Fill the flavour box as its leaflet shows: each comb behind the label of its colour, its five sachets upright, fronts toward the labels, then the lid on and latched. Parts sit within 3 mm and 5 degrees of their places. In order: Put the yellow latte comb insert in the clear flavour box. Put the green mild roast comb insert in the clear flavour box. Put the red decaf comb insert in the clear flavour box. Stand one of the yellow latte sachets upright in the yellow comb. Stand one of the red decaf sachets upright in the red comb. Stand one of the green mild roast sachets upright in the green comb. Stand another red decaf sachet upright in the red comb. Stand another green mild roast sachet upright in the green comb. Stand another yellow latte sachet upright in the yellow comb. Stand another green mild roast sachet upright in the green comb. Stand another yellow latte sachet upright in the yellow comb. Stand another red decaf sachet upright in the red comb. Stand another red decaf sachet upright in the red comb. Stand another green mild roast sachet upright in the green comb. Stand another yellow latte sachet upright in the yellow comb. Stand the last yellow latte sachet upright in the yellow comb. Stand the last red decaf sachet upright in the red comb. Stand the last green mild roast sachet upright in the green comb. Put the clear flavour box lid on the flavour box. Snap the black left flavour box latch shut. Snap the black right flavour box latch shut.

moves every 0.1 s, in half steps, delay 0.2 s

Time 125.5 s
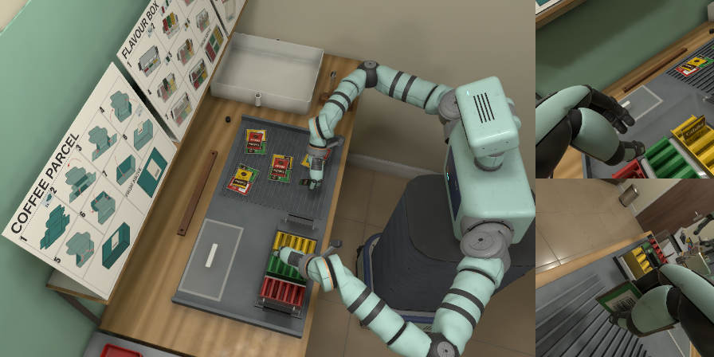C558 R549809438486599498500498400000t513534604i520543605m503545605e596766522 L528784369503592539594511467022t512478605i518444605m503443605e605755298

R516420441498434535500 L555438584565534486500
R519420442498434535500 L555442584563532487500
R519422442498434535500 L550466582548524491500
R516426447497438533500 L543488576531516493500
R510454469497462520500t503515494m500493497 L528496547518508496500
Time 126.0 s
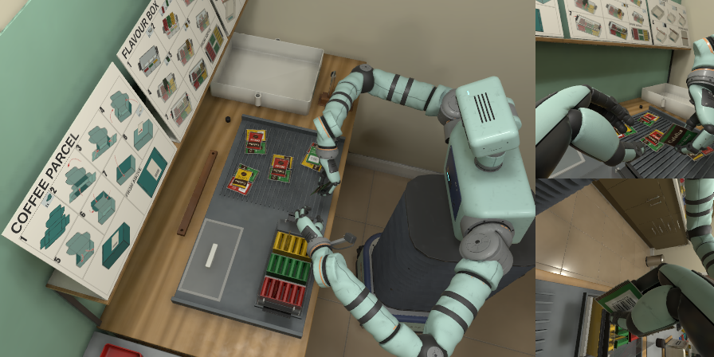C558 R552787420461590479559507420000t513534604i520543605m503545605e588760511 L543768392531556577583524450023t512478605i518443605m503443605e604766300

R505482490
L504498505
hold
hold
hold
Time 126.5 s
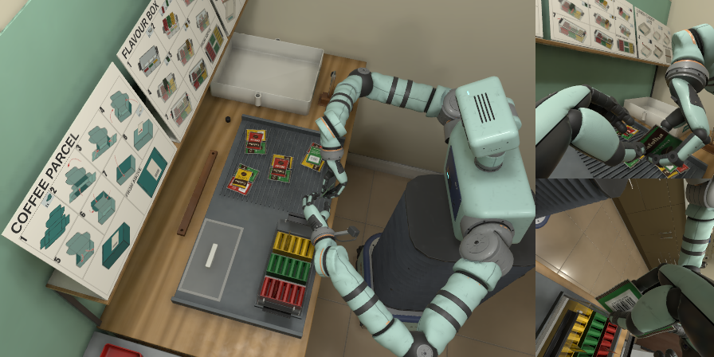C558 R553779414457584468575514435000t513533604i520543605m503545605e585757503 L548768401536547581581527448023t512478605i518443605m503443605e601773303

L500500511499516498500t500494500i500504500m500505500
L500504522497530499500
L506508528497522499500m500506500
L513510529t500495500i500504500m500506500
L514506520t500495500i500504500m500506500
Ri497489495 L512504510t500495500i500504500m500506500
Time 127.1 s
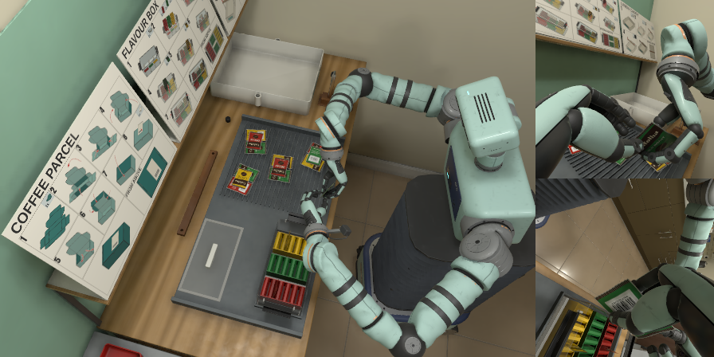C558 R553780414457584468575514435000t513533604i520543605m503545605e585757503 L548769404548547574573525437014t512473605i518447605m503448606e596776309

L508502505t500495500i500504500m500506500
Lt500495500i500504500m500505499
Lt500495500i500504500m500501499
Lt500500499i500505500
L503496501i500505500
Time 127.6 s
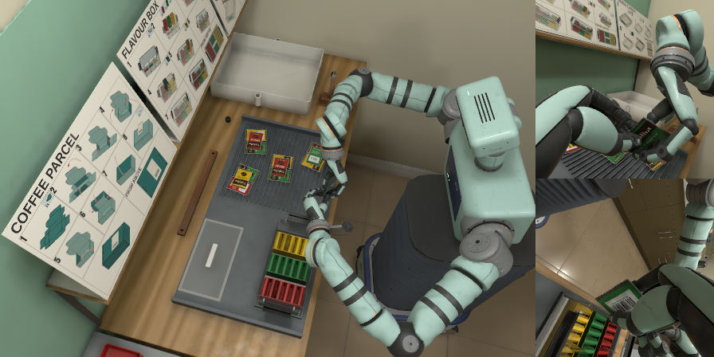C558 R554780414457584468575514435000t513534604i519544605m503545605e585757503 L550771407548547574573525437002t512468605i518452605m503454606e596777310

Lt500494498i499502499m500504499
Rt502511496i498491497m501494497 Lt501489497i499503498m500505499
Rt501504499i499497499m500498499 L503496501t501487497i499503498
R503496501t500499500i500501500m500501500 Lt501489497m500504498
R503494501t500499500 L503494501i500505498m501505497
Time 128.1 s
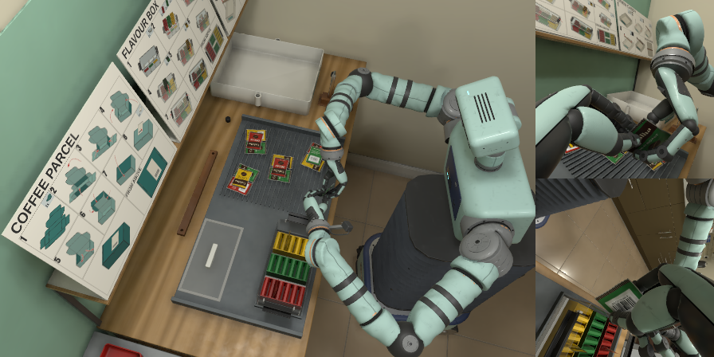C558 R554780414457584468575514435000t513534604i518544605m503545605e585757503 L550771407548547574573525437000t512467605i518455606m503455606e596777310

Rt500498500i501502500m500502500 Lt501491497
R503494501t500498500i501502500m500503500
R503494503t500494500i500507500m500507500 L503494501
R505498509t500489500i500512500m500511500 L499490496
R510502515t500484500i499516500m500515500 L494484489
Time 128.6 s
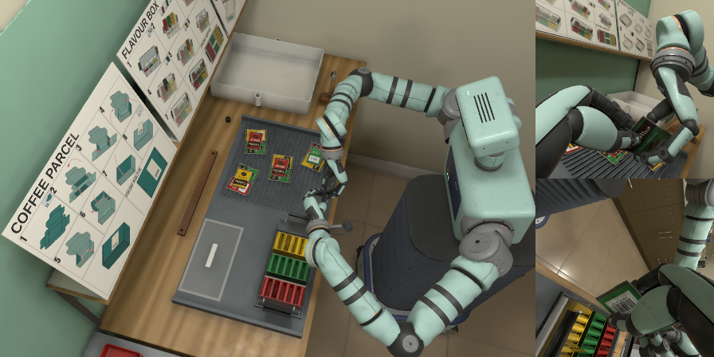C558 R554779414457584468575514435003t513531604i519546606m503547606e585757503 L550771407548547574573525437000t513466605i518454605m504455606e596776310

R519508529t500481500i499518500m501517500 L488480479
R526516541500504500500t500480500i499519500m501518500 L484476470e495502504
R514524548498524494500t500480500i500519500m501518500 L482474468e496502506
R493528550493546488500i500515500m500515500 L479478467498500501500e494500507
R479526546490560485500 L476490464488492502500e498492501
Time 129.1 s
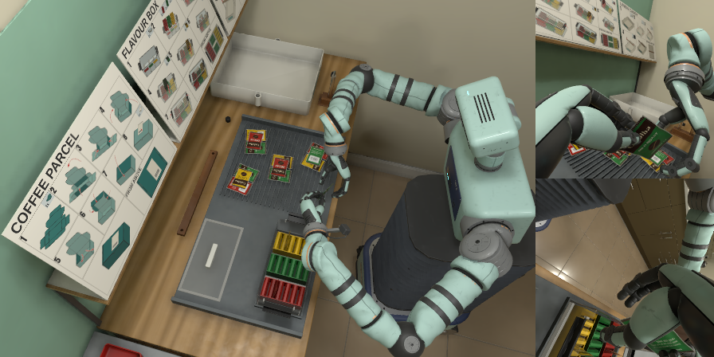C558 R557781420456584469574514434044t513511605i518567606m503568606e588759510 L547767402548547574573525437000t513466605i518454605m504455606e596775309

R471526543489566483500m500504499 L475504462476486505500e503480490
R468524540489568483500 L475510462471482507500
R465524539490568485500 L476516464467478508500
R465522539490570485500 L476520464465478509500
R466524540490570485500 L477522466465478509500
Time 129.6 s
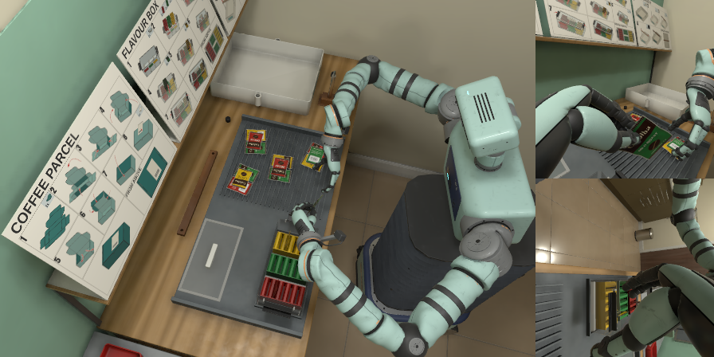C558 R551790433456589486528499404073t513496605i518582606m503582605e596762523 L540766392540559570578519440000t513466605i518454605m504455606e596771307

R466526540490568485500 L477522468467478508500
R466524540490568485500 L477520468467478508500
R466524540490570485500 L477520468465478509500
R464524541490570485500 L475522467465478509500
R464524541492570484500 L475522469465478509500
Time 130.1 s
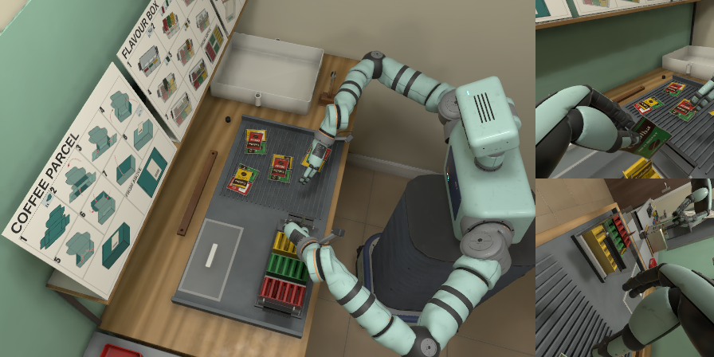C558 R541797444468595503463490407073t513496605i518582606m504582605e600761528 L532774382521581554588508454000t513466605i518454605m504455606e599761303

R464524541492570484500 L477522468465478509500
R464524541490570485500 L479526472469480507500
R462524542490570485500 L482530475473482508500
R462524542492570484500 L490536485482488504500
R464524541492568484500 L498538494493496503500
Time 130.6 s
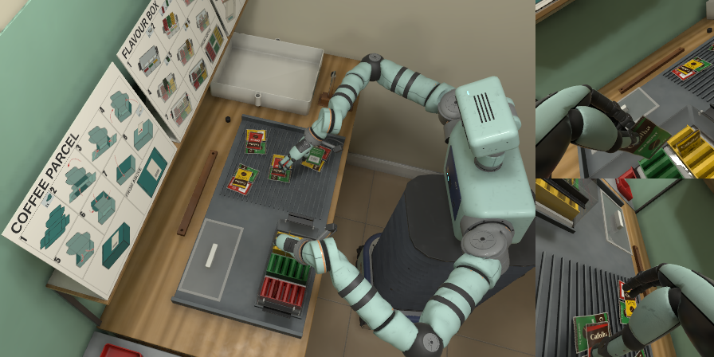C558 R532805456488599508413494451073t513496605i518582606m504582605e598763526 L524782372506596529596503471000t513466605i518454605m504455606e598756304

R466526540492566484500 L502538499
R470530539493562486500 L503538501498500501500i499506498m500504499
R479544529494546489500 L503538501
R487554518498528494500 L503536501
R495536508499512498500 L503520501
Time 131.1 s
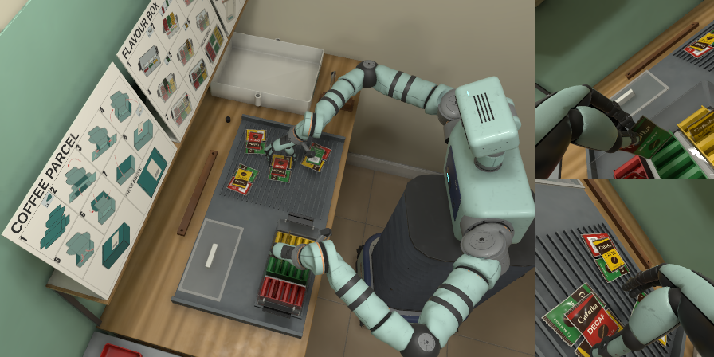C558 R522813467507600500401507513073t513496605i518582606m504582605e594765519 L522793370502598521597503476000t513466605i518454605m504455606e598759304

hold
hold
hold
R504506499e495500493 L502504499501510504500
R505516496 L503512497504518505500
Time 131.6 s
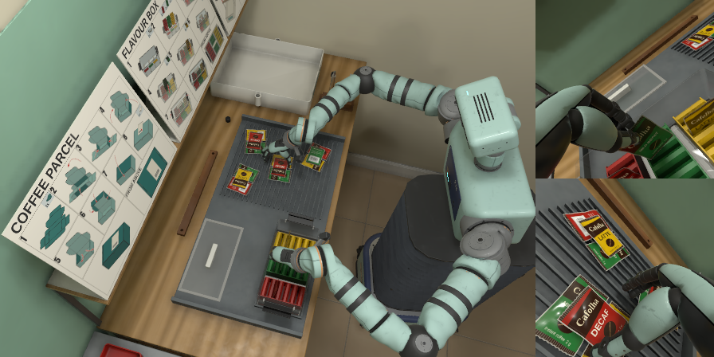C558 R520821469510599497404510525073t513496605i518582606m504582605e593768517 L522798370502598520597503476000t513466605i518454605m504455606e598762304

R505516496501500502500 L503514497503512503500
R504514499 L502514499
R503510501 L502508499496502501500
R503510501 L502502499494500502500
L502498499496500501500
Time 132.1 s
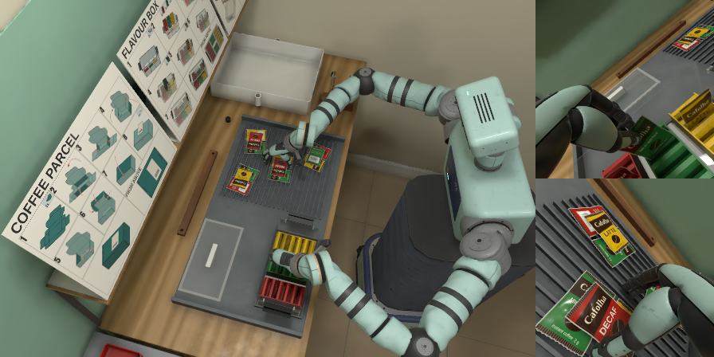C558 R521826468509600498404509525073t513496605i518582606m504582605e593770516 L522802369502598522594505468000t513466605i518454605m504455606e599764303

hold
hold
L503496501
Rt500503500i500499500m500497500 L503496501498500501500
R499498503t500508500i500493500m500491500 L503496501496500501500
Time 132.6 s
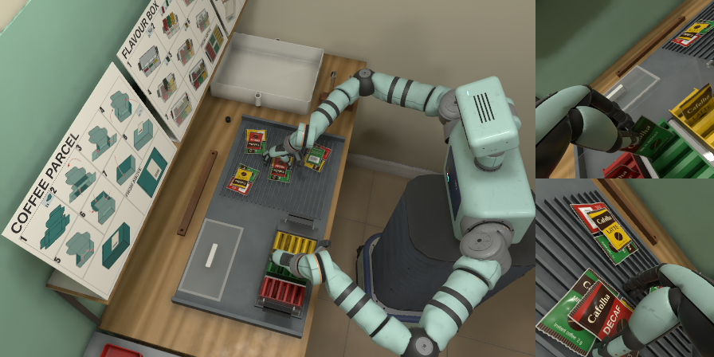C558 R521827468509600498404509525073t513496605i518583606m504582605e593771516 L522803369501598519594505467000t513466605i518454605m504455606e599764303

R497498503499500498500t500512500i500489500m500487501 L503496501494498500500
R496496501t500511500i500496500m500501500 L503500501t499491497m500504498
R496498501499500498500t500511500i500505500 L503504503496500501500
R498498501499500496500t500511500i500507500 L505506507491500504500
R496496501t500499500i500498500m500497500 L506508511486500503500
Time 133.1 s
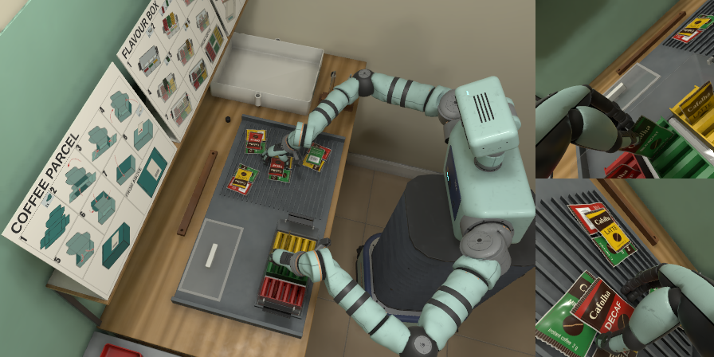C558 R519827469510599497404510525056t513509605i518578606m504578605e592771515 L522803369500599516594505468000t512466605i518454605m504455606e599764304

R494498502499500498500t500502500i500493500m500495500 L506514515486500503500
R493498503t500504499i500491499m500493500 L504520516484500504500
R495498504499500498500t500507499i500493500m500495500 L503524514484500504500
R497496503499500496500t501509499i500493500m500495500 L505522513489500504500
R496496501t501508499i500493500m500494500 L505512507493500503500
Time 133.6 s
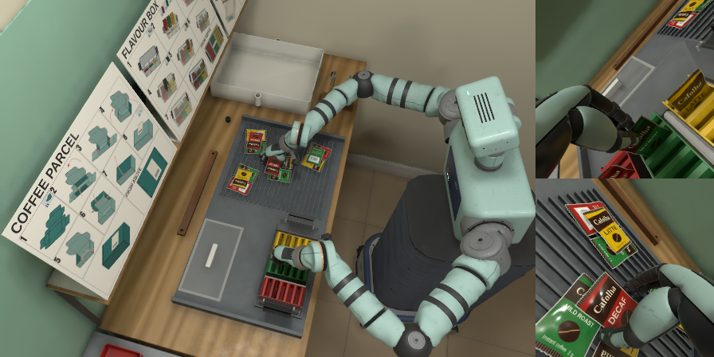C558 R517827469513599497404513525042t513516604i518571606m504572605e591771514 L523809372497600502594503467000t512466605i518454605m503455606e595766307

R496496501500500496500t501509499i500492499m500494500
R496496501t500510498i500491498m500494499
R494498502499500496500t500505499i500495499m500495500
R494498502498500494500t500501500
R496498501498500494500i500499500m500497500
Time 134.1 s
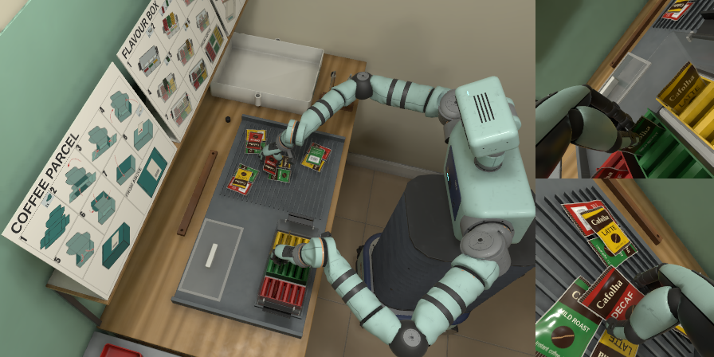C558 R516827469516599496404516524025t513526603i518562605m504564605e590770512 L523811372496600499594503467000t512466605i518454605m503455606e595767308

Rt500500501i500499500
Ri500497500m500498500
R503496501t500501500i500497500m500497500
Rt500502499i500498500m500498500
R503496501501500502500t500503499i500498500m500498500 Lt500493498i500504498m500503498
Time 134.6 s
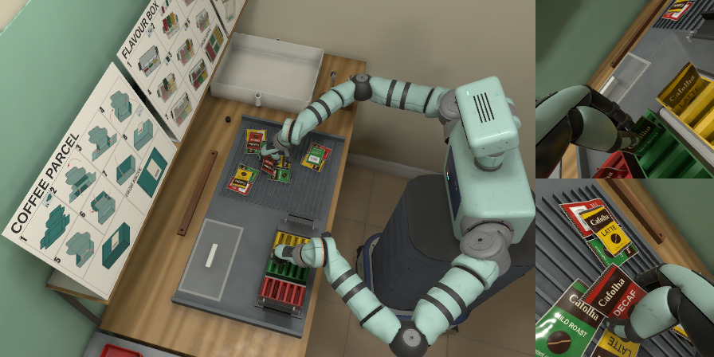C558 R515827470519598495405520524021t513526604i518559605m504560605e590770511 L523811372496600499594503467000t512466605i518454605m503455606e595767308

R503496501503500507500i500498500 Lt500498499i500501499m500501499
R504494500503500514500t500503500i500498500m500498500 L503498501503500501500t500501500i500499500m500499500
R506492500504502516500t500504500i500497500m500498500 Lt500501500i500499500m500499500
R506492500504502518500t500505499i500497499m500497499 Lt500502500i500498500m500498500
R504492500504500518500t499498502i500498501m500497501 Lt500502500i500497500m500497500
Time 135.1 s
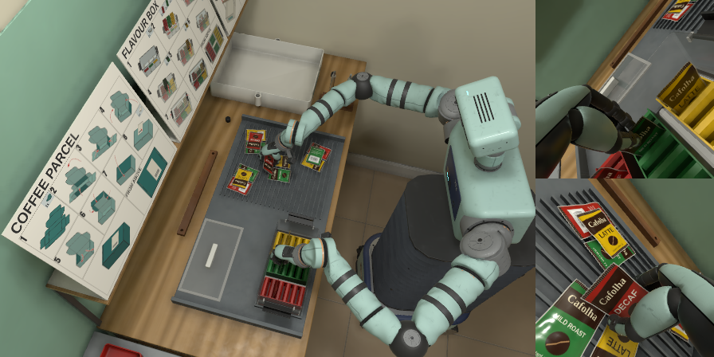C558 R515826470512599497404513525015t514529603i518557605m504558605e590770512 L523811372496600500594504467001t512467605i518453605m503454606e595767308

R504492500504500516500t499499502i500497501m500496501 L502494499t500505500i500495500m500495500
L502484499i500497500
Rt500503500i500495500m500495500 L503472501t500503499i500499500m500498499
Rt500505500i500494500m500494500 L503460501t500501499i500501500
Ri500494500 L503448501m500501499
